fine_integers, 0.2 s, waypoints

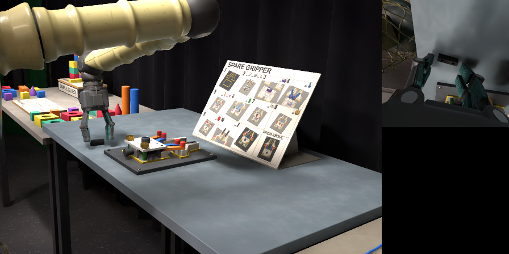R 511 60 35, -6 -26 -96, 97 -24 1, 61. Base. Camera -122 -1125 408, 63 73 -25, 76 -65 2
51129,6020,3525,23272,18245,-3074,6050,0,0,0

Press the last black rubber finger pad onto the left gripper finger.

51109,6022,3504,23267,18247,-3066,6048,4,1,3
